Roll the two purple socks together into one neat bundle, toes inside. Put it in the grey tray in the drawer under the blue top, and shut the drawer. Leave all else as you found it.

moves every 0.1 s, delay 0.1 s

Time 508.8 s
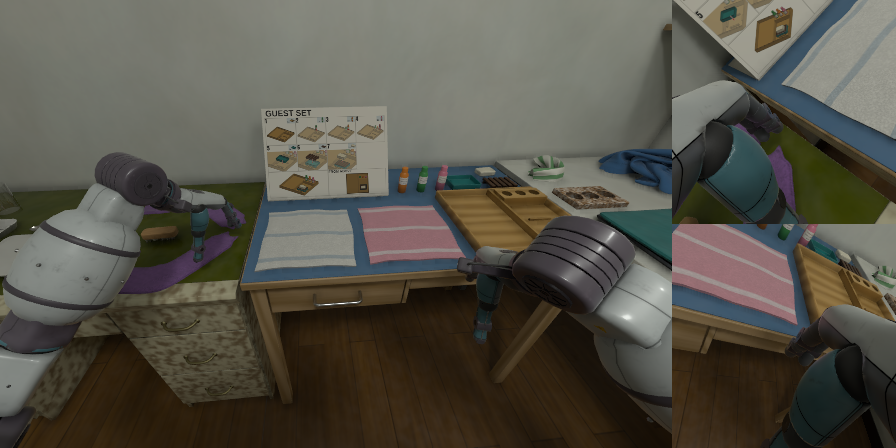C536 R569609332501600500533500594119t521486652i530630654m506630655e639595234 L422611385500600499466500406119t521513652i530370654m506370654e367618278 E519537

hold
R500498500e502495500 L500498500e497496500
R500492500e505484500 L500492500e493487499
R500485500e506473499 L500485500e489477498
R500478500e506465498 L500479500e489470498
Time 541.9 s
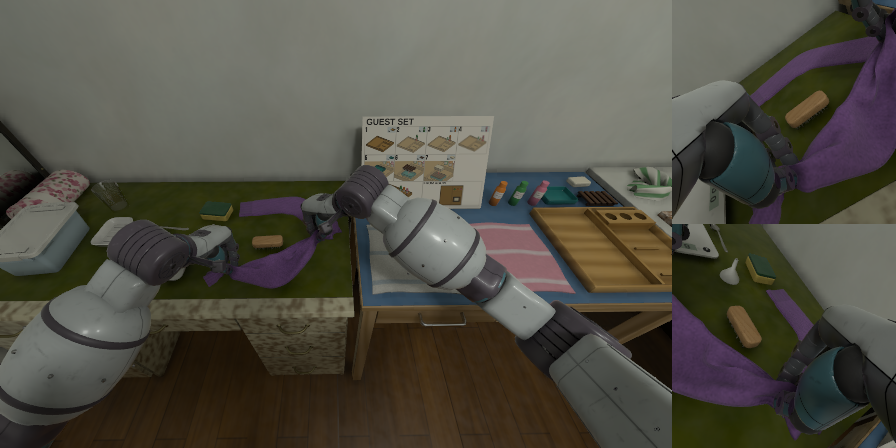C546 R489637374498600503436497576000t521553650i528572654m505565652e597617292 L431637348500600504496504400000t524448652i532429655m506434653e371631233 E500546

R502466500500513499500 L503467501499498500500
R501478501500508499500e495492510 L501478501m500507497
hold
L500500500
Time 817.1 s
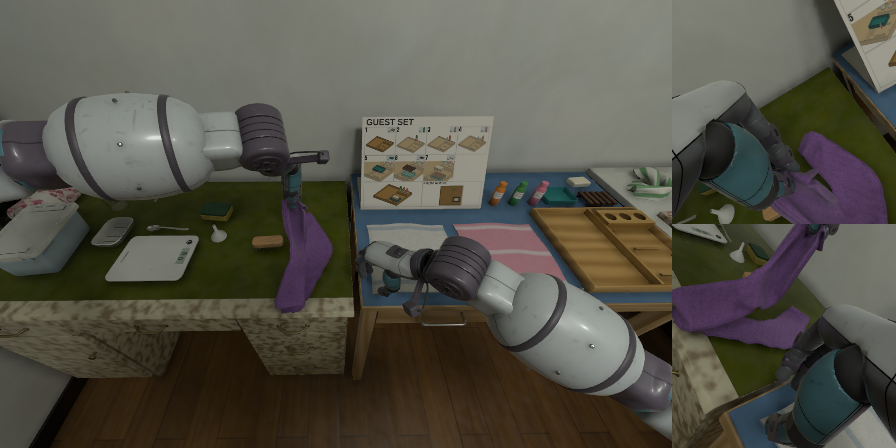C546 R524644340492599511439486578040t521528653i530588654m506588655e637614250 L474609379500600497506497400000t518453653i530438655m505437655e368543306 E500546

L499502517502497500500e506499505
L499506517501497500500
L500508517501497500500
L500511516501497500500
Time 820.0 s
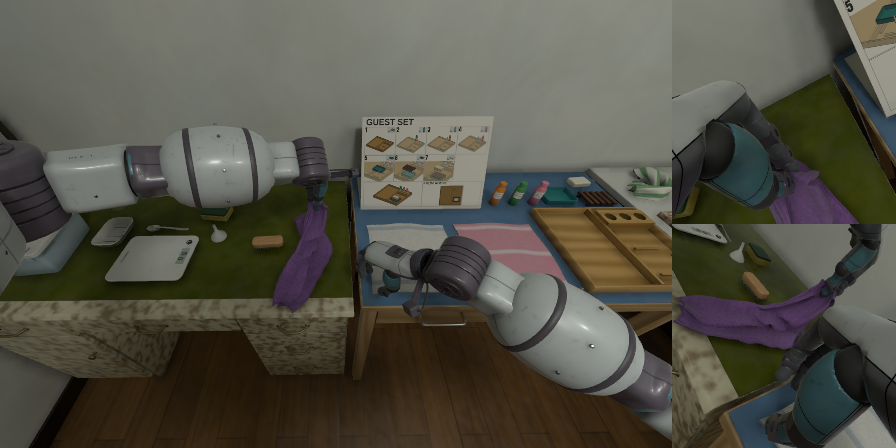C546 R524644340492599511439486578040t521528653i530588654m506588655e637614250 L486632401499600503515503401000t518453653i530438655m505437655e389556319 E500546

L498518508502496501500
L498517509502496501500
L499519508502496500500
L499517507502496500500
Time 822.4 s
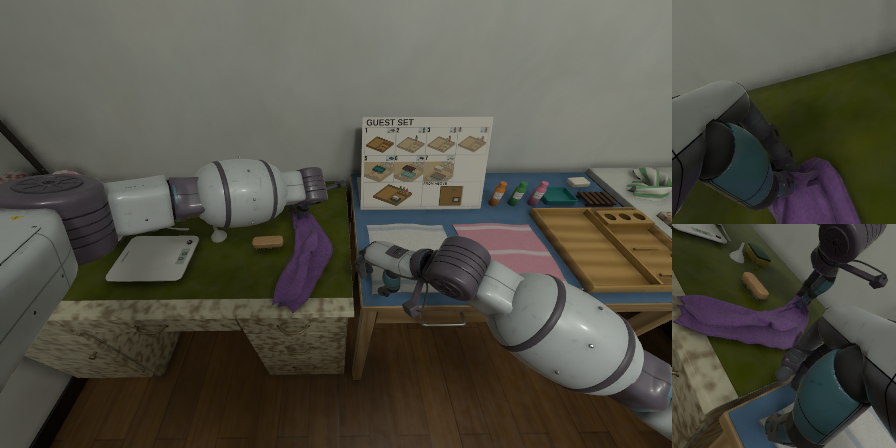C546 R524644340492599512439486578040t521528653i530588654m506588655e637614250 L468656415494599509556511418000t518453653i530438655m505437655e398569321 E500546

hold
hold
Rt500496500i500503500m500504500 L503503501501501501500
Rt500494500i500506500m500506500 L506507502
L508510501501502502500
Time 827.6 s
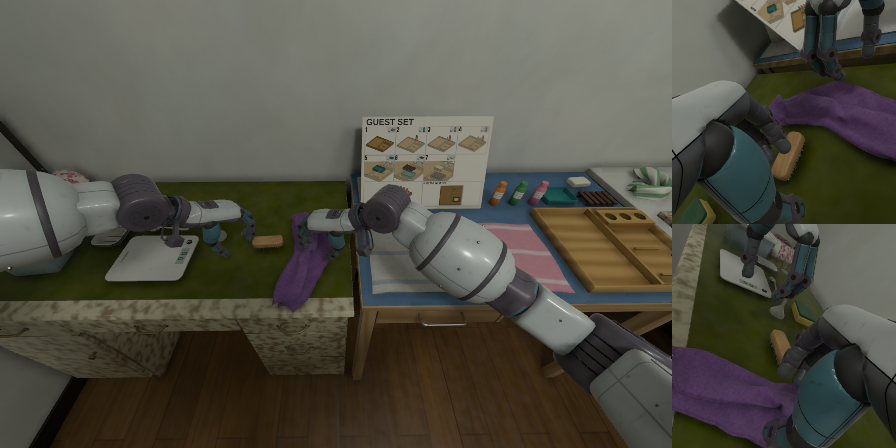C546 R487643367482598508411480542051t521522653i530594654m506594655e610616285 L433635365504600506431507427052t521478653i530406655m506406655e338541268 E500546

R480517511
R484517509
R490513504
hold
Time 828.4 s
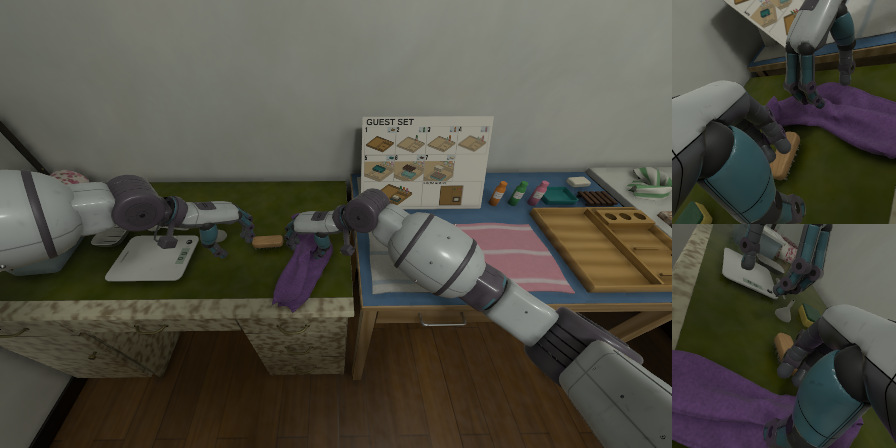C546 R479650371481598508410479538051t521522653i530594654m506594655e600618289 L433635364505600505430507429052t521478653i530406655m506406655e337541267 E500546

R499504500500500499500i500499500m500499500
R499510501499500497500
R498516502498500496500
R497518502498501496500t500501500
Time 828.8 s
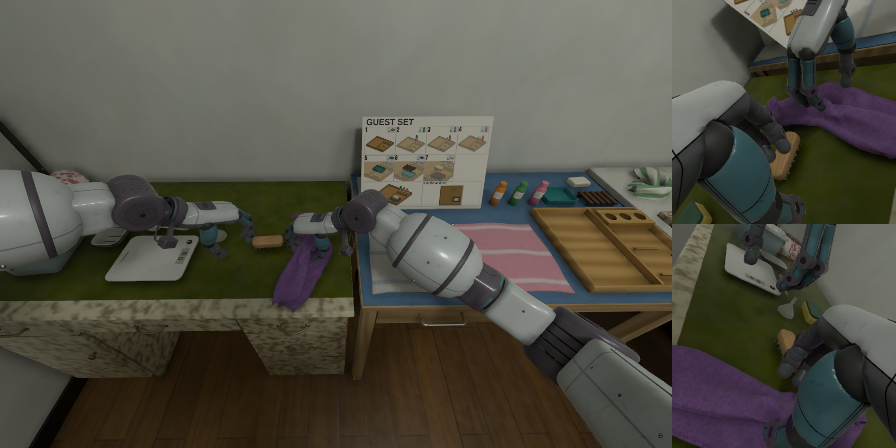C546 R479653371483598507410482539051t521522653i530593654m506593655e599618290 L433635364505600505430507429052t521478653i530406655m506406655e337541267 E500546

R497518501498500496500
R498518501498500495500
R499515501499500496500
hold
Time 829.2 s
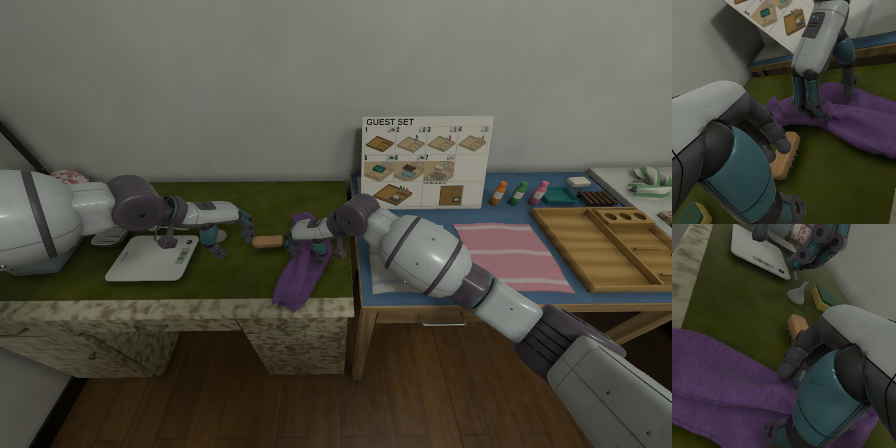C546 R479660372490599504409489539050t521523653i530593654m506593655e596619291 L433635364505600505430507429052t521478653i530406655m506406655e337541267 E500546

hold
hold
Rt500504500i500497500m500496500
Rt500505500i500495500m500495500
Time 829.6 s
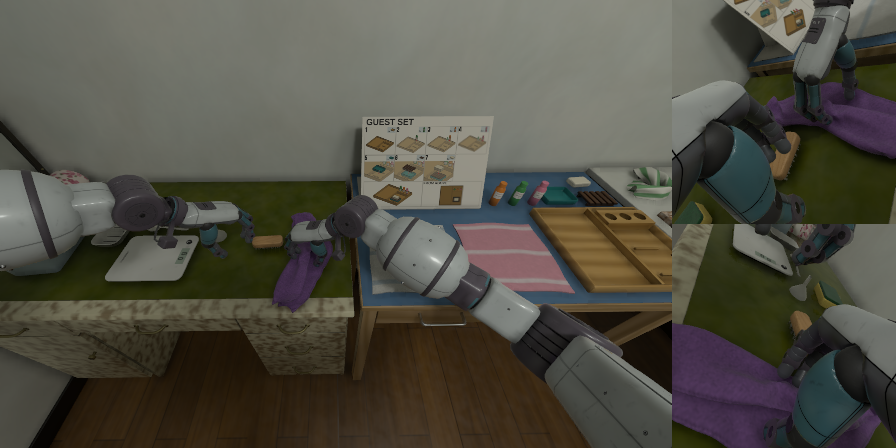C546 R478661372490599504409489539050t521523653i530593654m506593655e595619291 L433635364505600505430507429052t521478653i530406655m506406655e337541267 E500546

Rm500495500
Rt500504500i500496500m500495500
Rt500504500i500496500m500495500
Rt500504500i500496500m500495500
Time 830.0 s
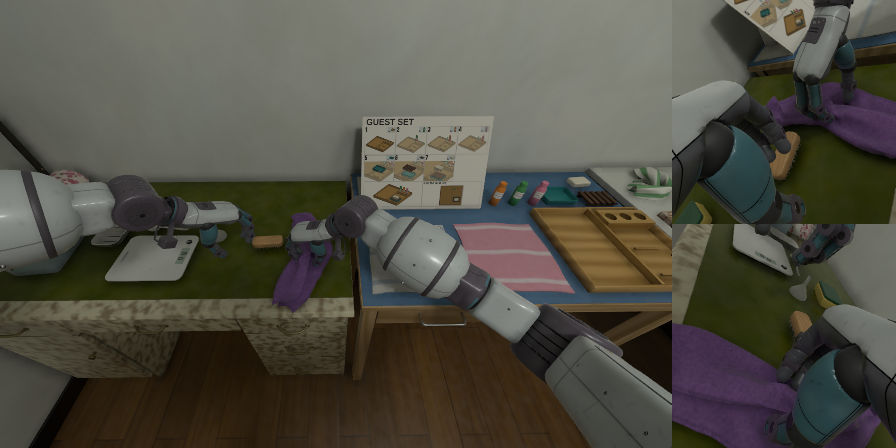C546 R478661372490599504409489539038t521528653i530588654m506586655e595619291 L433635364505600505430507429052t521478653i530406655m506406655e337541267 E500546

Rt500504500i500496500m500495500
Rt500504500i500496500m500495500
Rt500505500i500496500m500495500
Rt500505500i500496500m500495500
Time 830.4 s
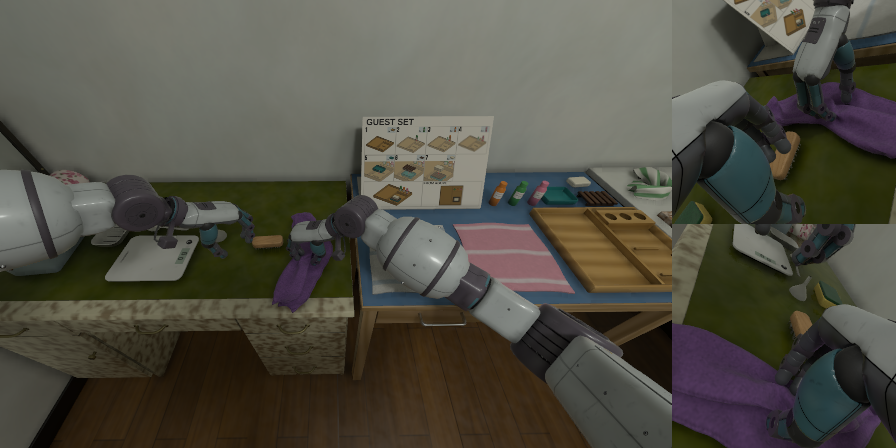C546 R478661372490599504409489539028t521533653i530583654m506580655e595619291 L433635364505600505430507429052t521478653i530406655m506406655e337541267 E500546

Rt500505500i500495500m500495500
Rt500505500i500495500m500495500
Rt500505500i500495500m500494500
Rt500505500i500495500m500494500
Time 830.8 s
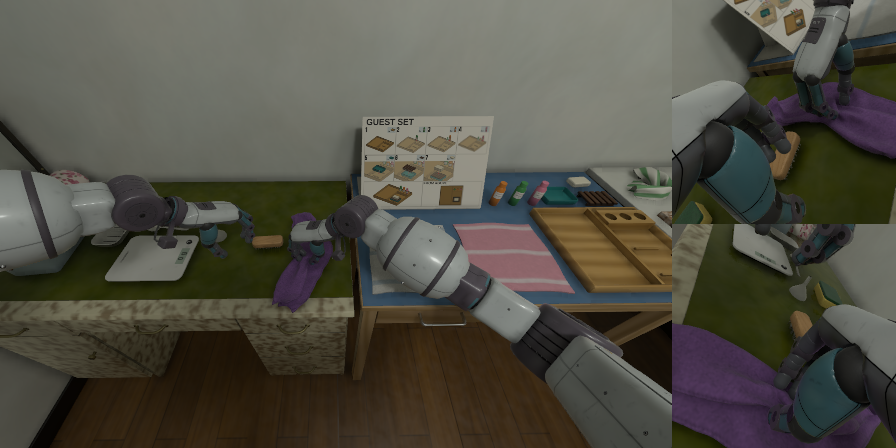C546 R478661372490599504409489539016t521539653i530577655m506574655e595619291 L433635364505600505430507429052t521478653i530406655m506406655e337541267 E500546

Rt500505500i500495500m500494500
Rt500505500i500495500m500494500
Rt500505500i500495500m500494500
Rt500505500i500495500m500494499
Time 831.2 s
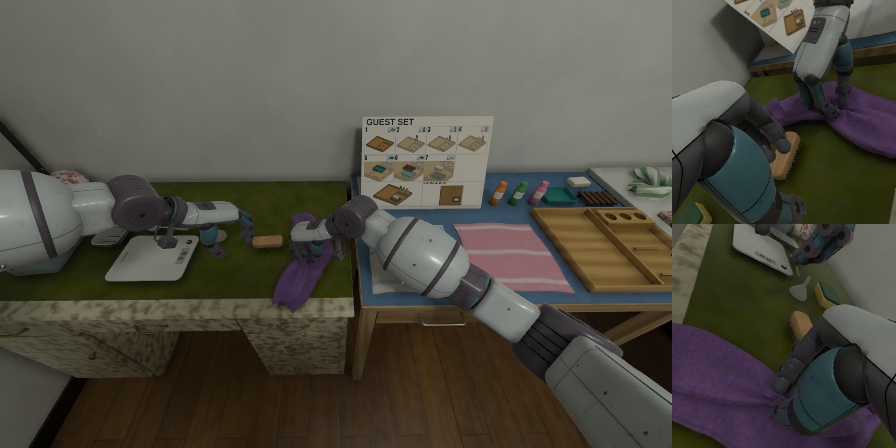C546 R478661372490599504409489539004t522545654i530571655m506567655e595619291 L433635364505600505430507429052t521478653i530406655m506406655e337541267 E500546

Rt500505500i500495500m500494499
Rt499506500i500494500
Rt500506500i500494500
Rt500508499i500493499
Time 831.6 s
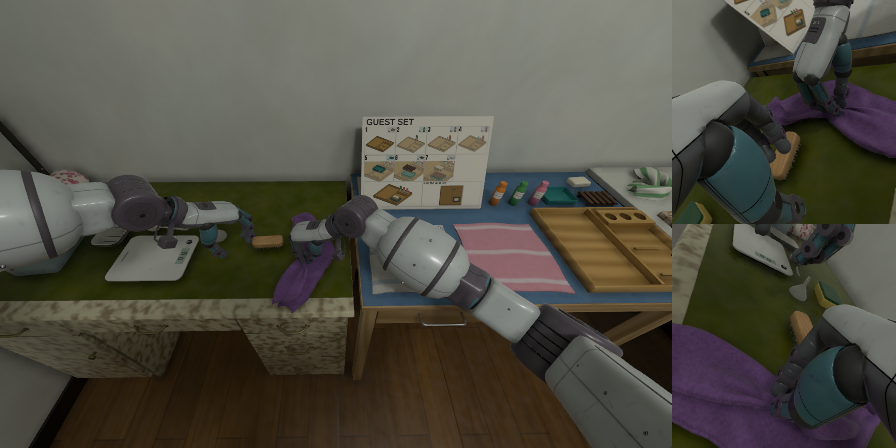C546 R478661372490599504409489539000t522548654i530566656m506563655e595619291 L433635364505600505430507429052t521478653i530406655m506406655e337541267 E500546

Rt501516495i500490496m500494497
R500501501t502528489i499482492m501490495
Rt504537483i498477489m501487493
hold
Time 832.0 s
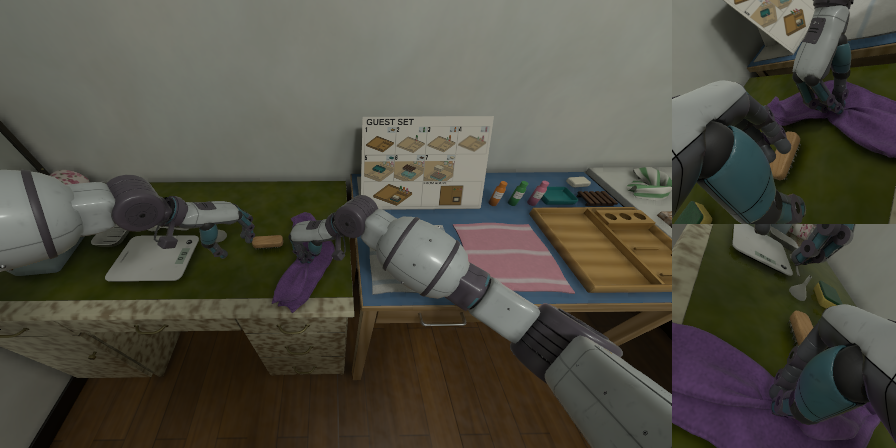C546 R478661372490599504409489539000t521550654i530562654m506562655e595619291 L433635364505600505430507429052t521478653i530406655m506406655e337541267 E500546

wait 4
R499501500
hold
hold
hold
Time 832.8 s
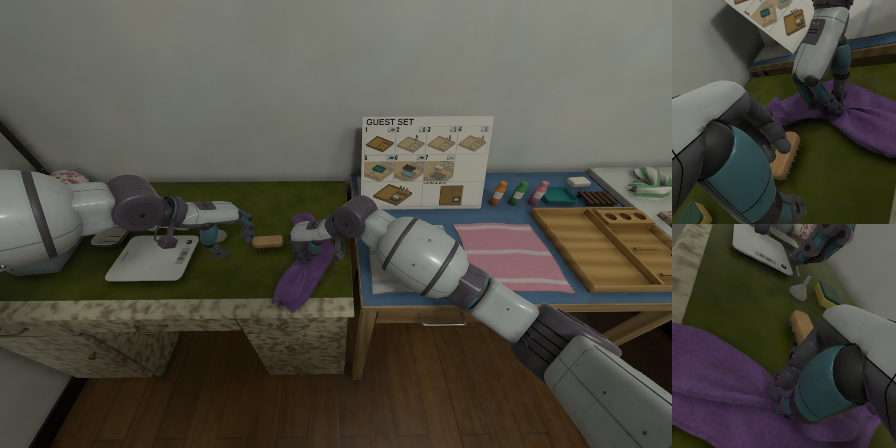C546 R478662372490599504409489540000t521551654i531561654m505562655e595619291 L433635364505600505430507429052t521478653i530406655m506406655e337541267 E500546

hold
hold
hold
hold
R499501500
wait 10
R500501500
hold
hold
hold
hold
R501494499
R502488499500500499500
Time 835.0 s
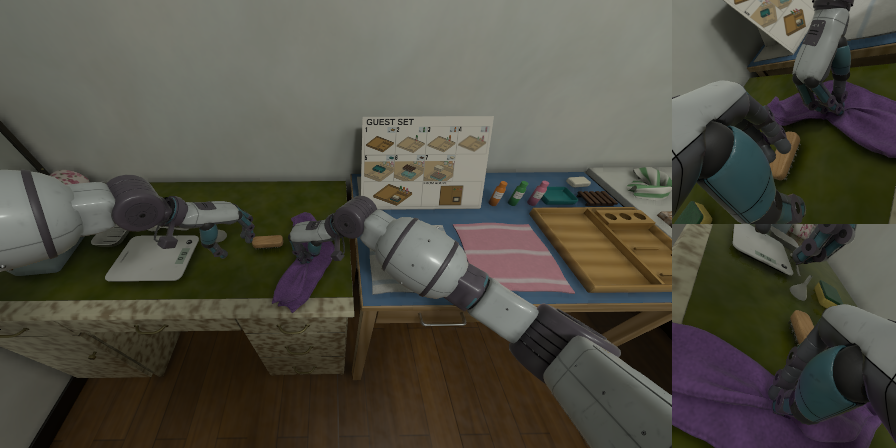C546 R478662372490599504409489540000t521551654i531561654m505562655e595619291 L433635364505600505430507429052t521478653i530406655m506406655e337541267 E500546

R505485498
R507487496
R511491495499500499500
R514494495
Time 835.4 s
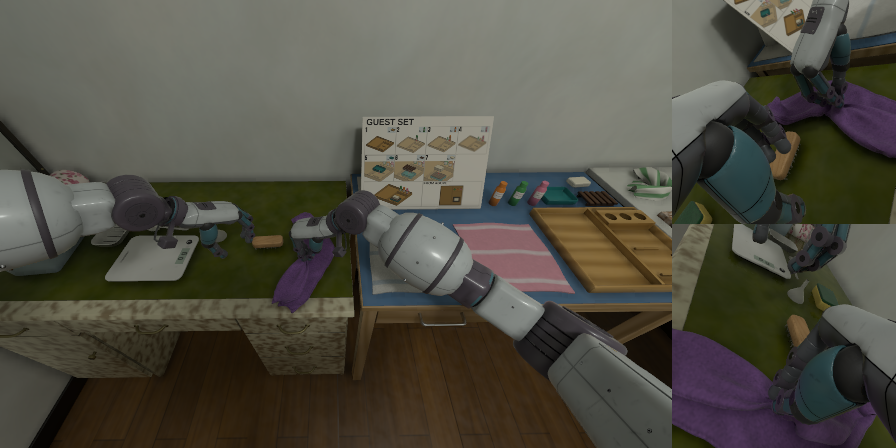C546 R480657371491599504409490540000t521552654i531561654m505562655e597618292 L433635364505600505430507429052t521478653i530406655m506406655e337541267 E500546

R515497494499500499500
R514499493499500499500
R514501494499500498500
R513504495499500497500
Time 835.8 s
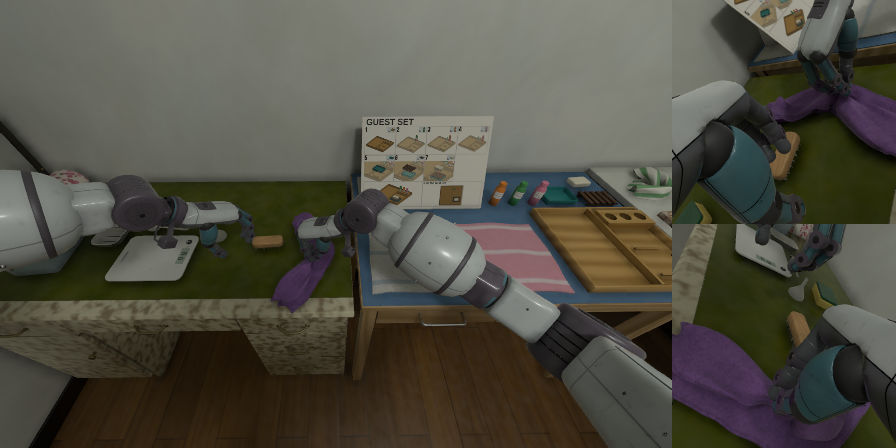C546 R485655368492600503409492540000t521552654i531561654m505562655e602617290 L433635364505600505430507429052t521478653i530406655m506406655e337541267 E500546

R508509497498500497500
R502513499498500497500
R499510500
R499504500
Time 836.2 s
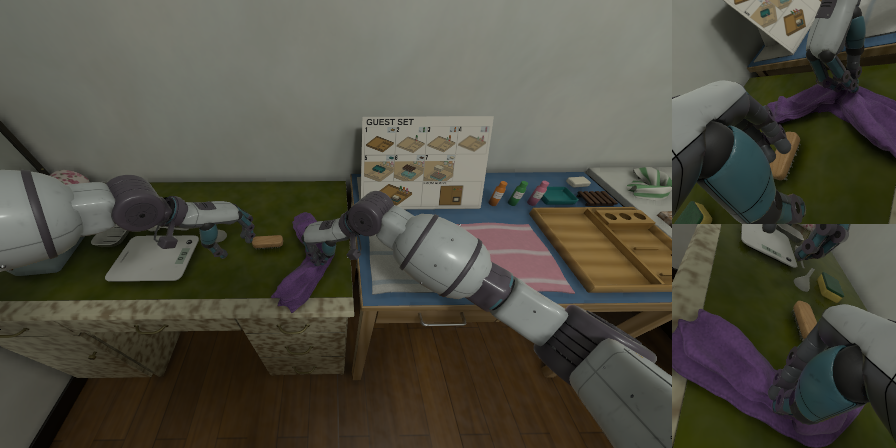C546 R489658367496600501408496540000t521552654i531561654m505562655e603616289 L433635364505600505430507429052t521478653i530406655m506406655e337541267 E500546

hold
hold
hold
R500502501t505534485i497480491
R500504501t503522490i498490495m501496496
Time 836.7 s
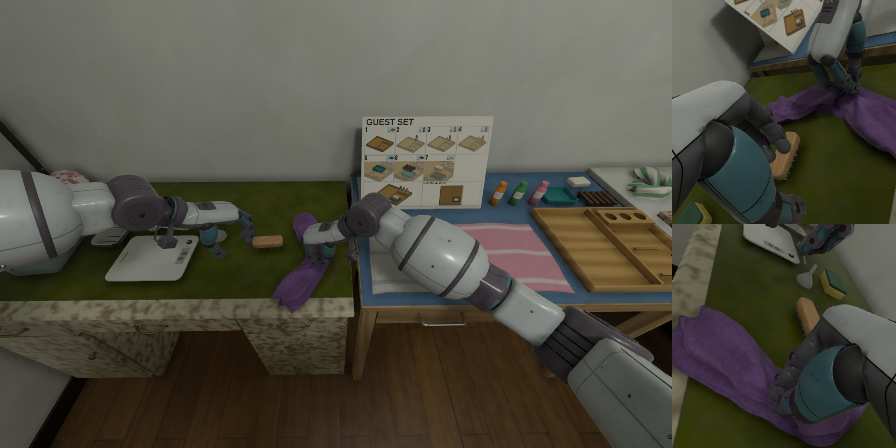C546 R489659367497600501408497540000t521552654i531561654m505562655e603617289 L433635364505600505430507429052t521478653i530406655m506406655e337541267 E500546

R500504500t501497498i500510501m501512500
Rt502487499i500520500m501519500
Rt501481500i500518501m501517500
Rt500481501i499515500m500514500
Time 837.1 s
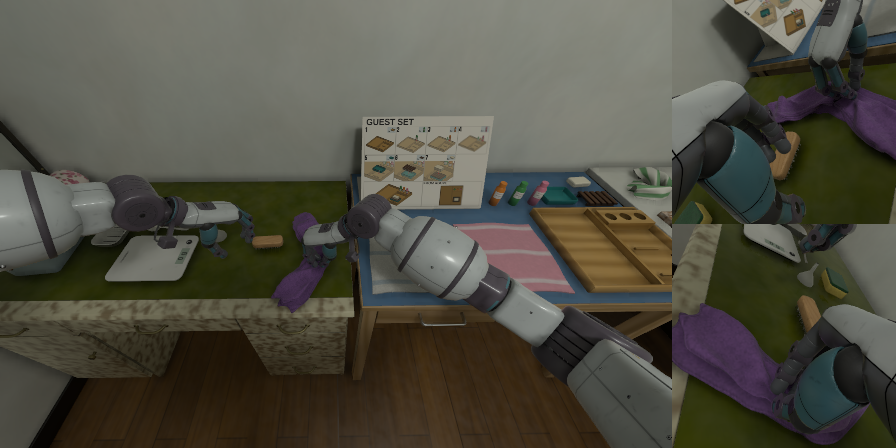C546 R489660367497600501408497540008t522546652i531574655m506575654e603617289 L433635364505600505430507429052t521478653i530406655m506406655e337541267 E500546

Rt499489501m500507500
Rm500503500
Rt500499500
hold
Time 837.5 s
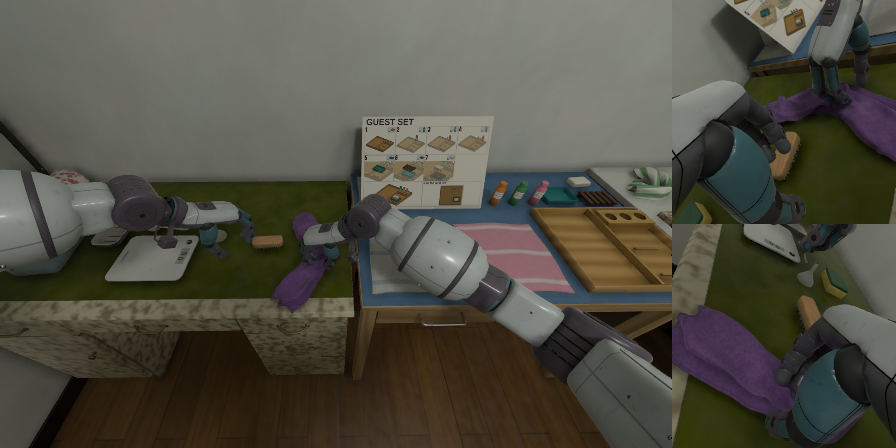C546 R489660367497600501408497540032t521532653i530584655m506584654e603617289 L433635364505600505430507429052t521478653i530406655m506406655e337541267 E500546

hold
R500498500t500499500i500501500m500501500
R500489500e502493504
R500479499500501500500i500501500
R503473495501504500500t500499500i500501500m500501500
R507476489500509500500
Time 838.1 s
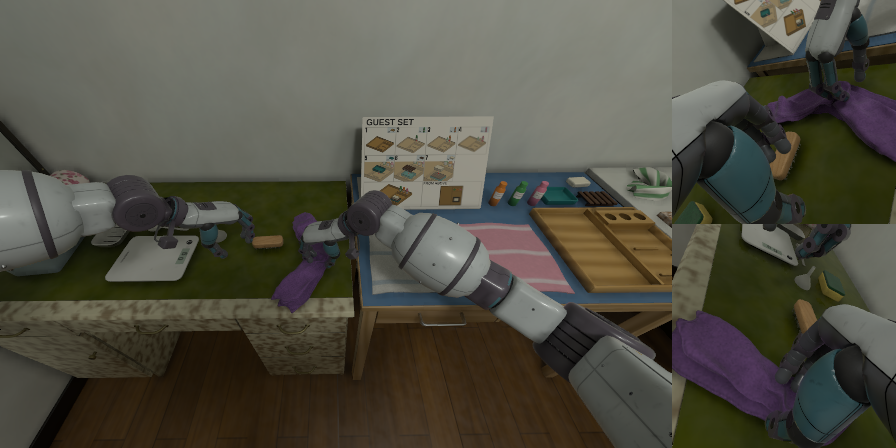C546 R489656367497600502409496540034t521531653i530585655m506585654e604615290 L433635365505600505430507429052t521478653i530406655m506406655e337541267 E500546

R512481483500514500500
R514488478500517501500
R515492475501519501500
R514492476501519501500
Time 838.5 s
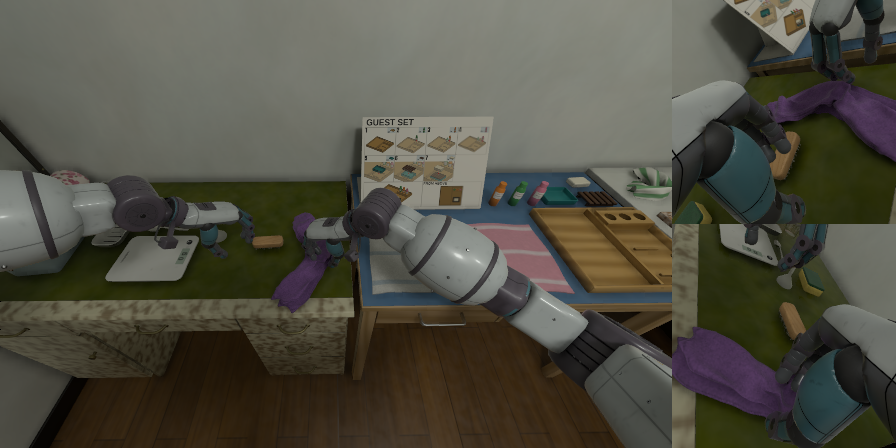C546 R493649361497600503417496556035t521530653i530586655m506586654e609616285 L433635365505600505430507429052t521478653i530406655m506406655e337541267 E500546

R514492476500519500500
R515492477500519500500
R514492476500519500500
R514493477500518500500e505509481
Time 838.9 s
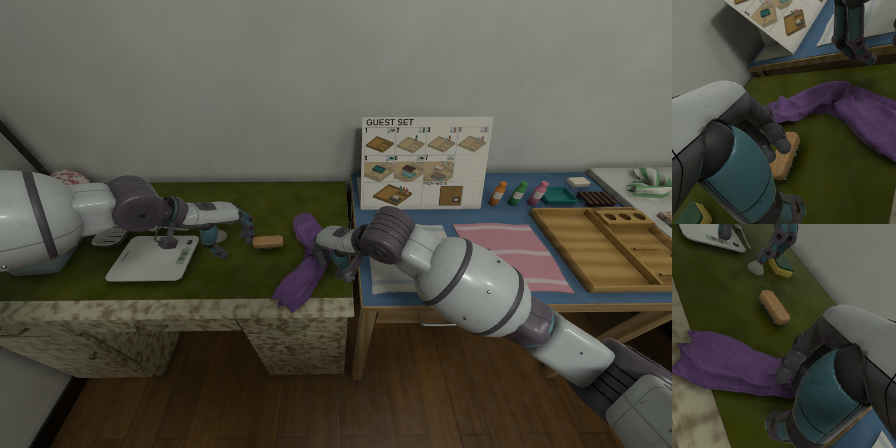C546 R499645351496600505435494576035t521530653i530586655m506586654e614621275 L433635365505600505430507429052t521478653i530406655m506406655e337541267 E500546

R509496485500512500500e503505489
hold
hold
hold
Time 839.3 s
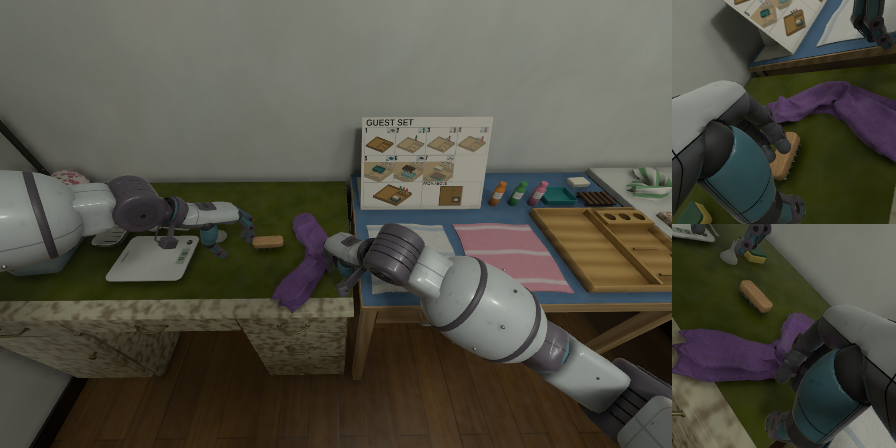C546 R502643345496600506450493586035t521530653i530586655m506586654e616623269 L433635365505600505430507429052t521478653i530406655m506406655e337541268 E500546

hold
R517498496506505502500 L503501498501499500500t500495500i500504500m500504500
R535497493513509504500 L506502497501497500500t500493500i500506500m500506500
R547498490516512505500 L508502496501496500500
